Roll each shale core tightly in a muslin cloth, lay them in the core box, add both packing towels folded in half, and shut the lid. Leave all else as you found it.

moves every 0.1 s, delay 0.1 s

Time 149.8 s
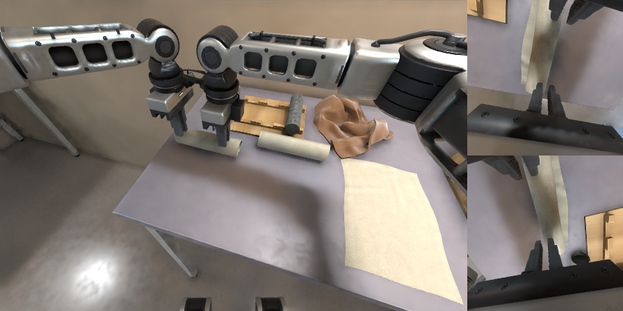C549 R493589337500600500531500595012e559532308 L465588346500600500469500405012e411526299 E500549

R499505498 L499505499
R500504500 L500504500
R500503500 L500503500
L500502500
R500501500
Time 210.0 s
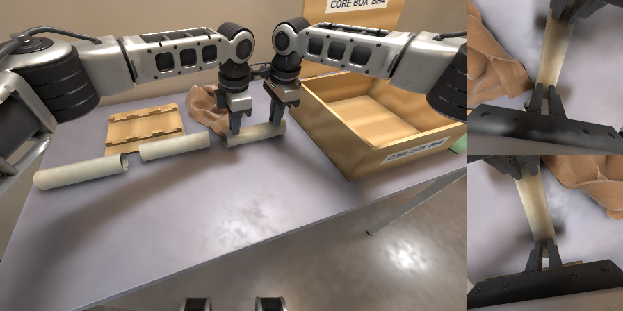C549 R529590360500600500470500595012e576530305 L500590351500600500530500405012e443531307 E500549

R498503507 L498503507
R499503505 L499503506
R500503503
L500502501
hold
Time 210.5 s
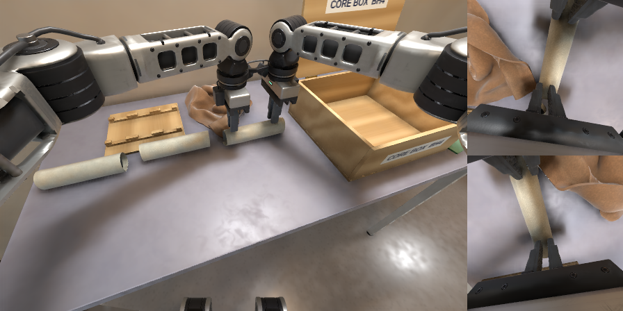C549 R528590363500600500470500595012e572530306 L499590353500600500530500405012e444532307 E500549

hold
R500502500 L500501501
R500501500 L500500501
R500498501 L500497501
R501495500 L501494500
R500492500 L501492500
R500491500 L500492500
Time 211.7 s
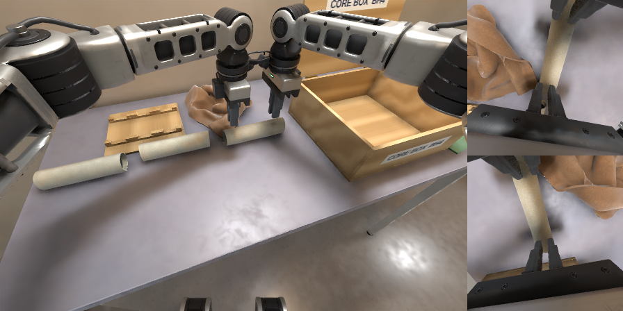C549 R528585363500600500470500595012e572528306 L499585354500600500530500405012e444529307 E500549

R500500500
hold
hold
R499499500500500500504 L495498496500499500500
R499498500500500500512 L489495492500498500503
R497498499 L482491487500496500500
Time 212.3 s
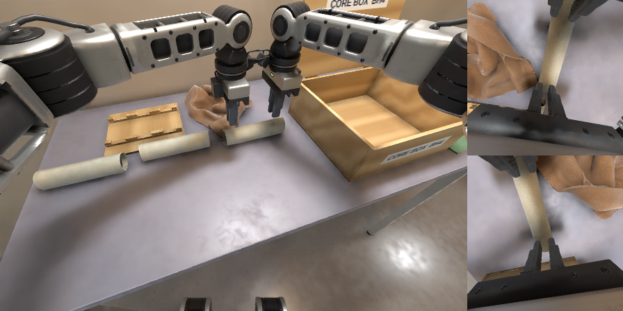C549 R528585363500600500470500595024e572528306 L497584352500600500532500405015e440529307 E500549

R496498498500500500510 L477490483500494500503
R494497497 L472489479500493500500
R493497496501500500509 L468488476500492500503e460491491
R492499496 L466488475500491500500
R491500496500500500507 L465490474499490500504
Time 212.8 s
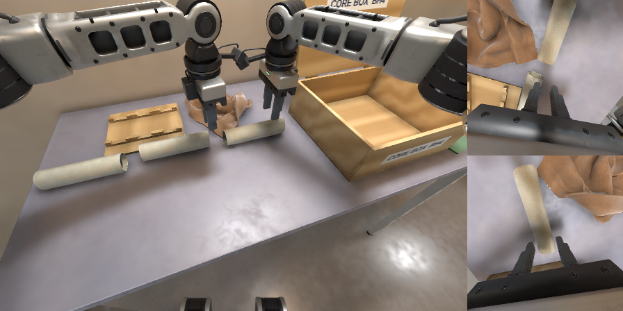C549 R525583361500600500470500595043e572527306 L484578342500600501543501410021e424526304 E500549

R488501494 L463492473499488500500
R485502493500500500506 L462492472499487500504
R484503493 L462493472499486501500
R485504493500500500507 L462494473499486501504
R487505494 L465495475499486500500e467495473
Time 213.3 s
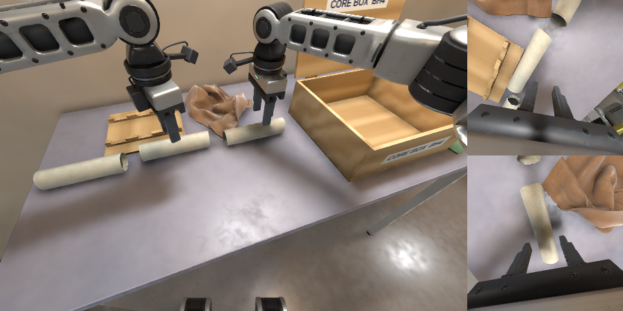C549 R517585358500600500470500595063e568528306 L462574326500600501565501424033e398524291 E500549

R490505495 L468495477499486500500e472495474
R495506497 L473496481500487500500
R499507499 L477498485500489500500
R500509500 L479498487499491500500
R500510500 L480498487499491500500
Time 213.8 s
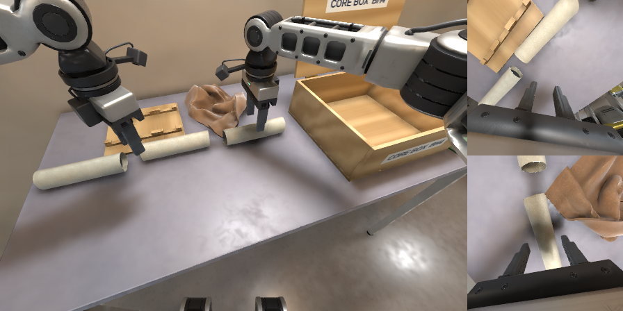C549 R514588356500600500470500595063e567530307 L447571316500600500580500440033e386523278 E500549

R500512500e500504500 L481498488500491501500
R500513500e501503499 L484499490500491501500
R500513500 L487499493499492500500
R500512500 L490500495499494500500
R500510500 L494500497500495500500
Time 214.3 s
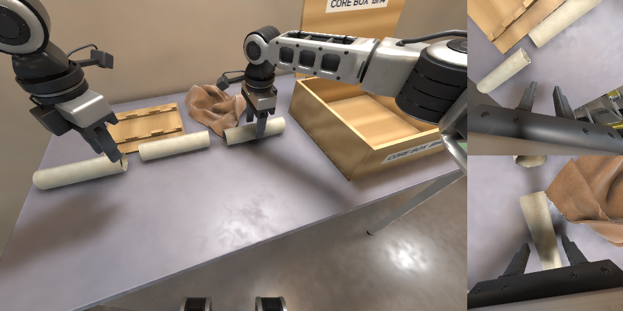C549 R514595356500600500470500595063e567532307 L439571311500600500588500453033e380524270 E500549

R500507500 L496500498500496500500
hold
hold
hold
R500500500500500500491
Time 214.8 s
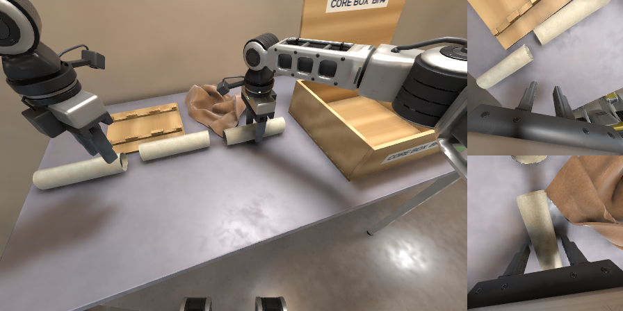C549 R514596356500600500470500595063e566533307 L438571310500600500590500456033e380524269 E500549

hold
hold
hold
R500500500500500500491
hold
hold
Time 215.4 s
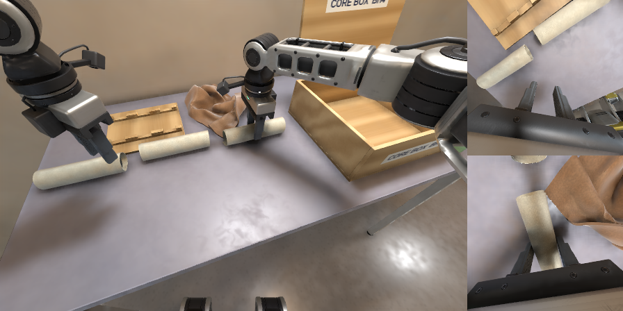C549 R514596356500600500470500595045e566533307 L438571310500600500590500456033e380524269 E500549

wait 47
R500500500500500500490
hold
hold
hold
hold
hold
hold
hold
hold
hold
R500497500
R500494499
R500489499
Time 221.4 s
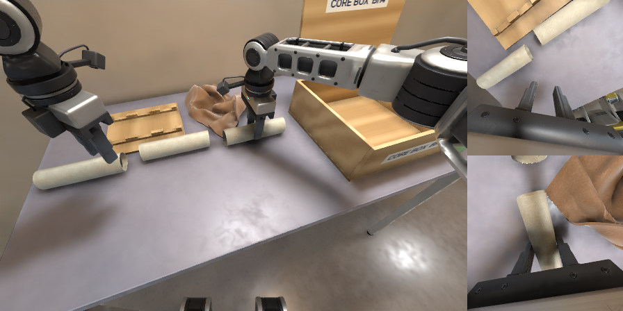C549 R514596356500600500470500595044e567533307 L438571310500600500590500456033e380524269 E500549

R501484498
R501480498
R501477498
R501477497
R501479497
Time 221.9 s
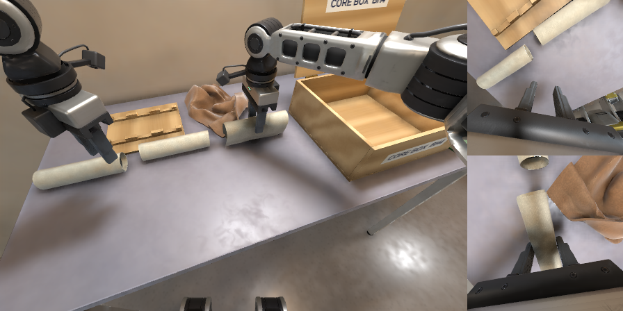C549 R515587355500600500470500595044e569529306 L438571310500600500590500456033e380524269 E500549

R501481498
R500483498e503490498
R500487498e501490499
R500491499
R500494500
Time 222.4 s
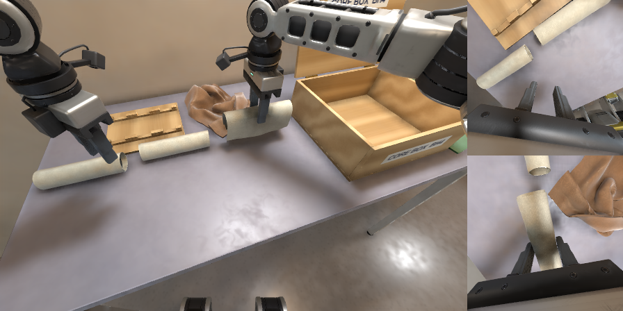C549 R515579354500600500470500595044e569524306 L438571310500600500590500456033e380524269 E500549

hold
hold
hold
hold
hold
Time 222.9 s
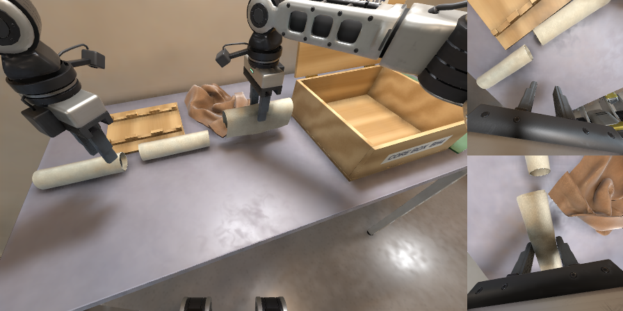C549 R515579354500600500470500595044e569524306 L438571310500600500590500456033e380524269 E500549

hold
hold
R502491498500502500500
R505483496500504500500
R508472495500507501500
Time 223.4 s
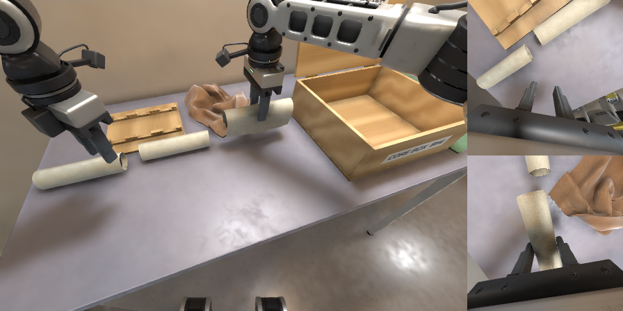C549 R515578353500600500471500596044e570524306 L438571310500600500590500456033e380524269 E500549

R510467493500510500500
R513468493500512500500
R515474494500513500500
R517483496500514500500
R518489497500515500500e514492494
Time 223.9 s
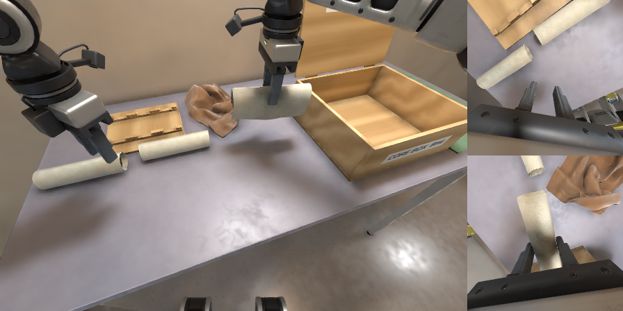C549 R522562350500600500492500600044e577517303 L438571310500600500590500456033e380524269 E500549

R518492498500515500500e514493494
R519492499500515500500e514495494
R520493500500515500500e513496494
R521493500500515500500
R521494500500514499500
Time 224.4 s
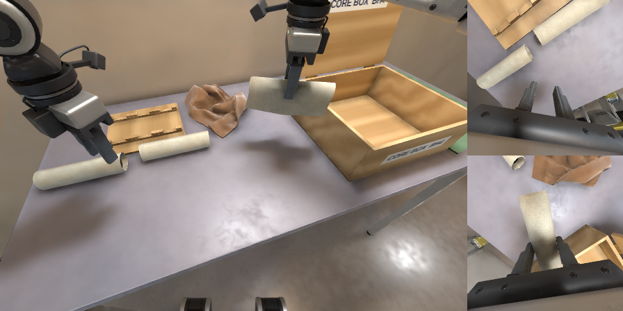C549 R533559350499600500520500598044e585514299 L438571310500600500590500456033e380524269 E500549

R522494501500514499500
R523495502500515500500
R524495503500515500500
R524496503500515500500
R524496503500515500500
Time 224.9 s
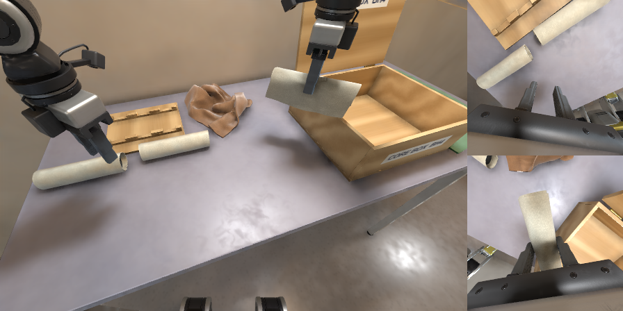C549 R545557351500600500546500589044e592514296 L438571310500600500590500456033e380524269 E500549

R525497503500515500500
R525497504500515500500
R526497505500515500500
R527498505500514499500e509498493
R531500506500515499500e509498493
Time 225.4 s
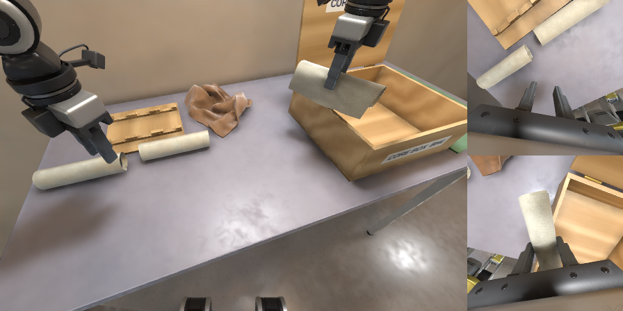C549 R557557353500600500567500574044e596515293 L438571310500600500590500456033e380524269 E500549

R534501508500515500500e508500494
R537504509500515500500e508503494
R538506510500515500500e506504496
R536509509500515500500e505505497
R530510508500514500500e503504498
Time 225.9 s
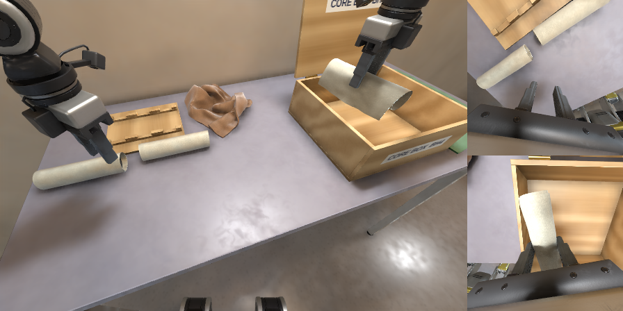C549 R578560358500600500587500550044e601517290 L438571310500600500590500456033e380524269 E500549

R521512505500511500500
R513513503501508500500
R508517501501505499500
R506520501
R505524501500501500500
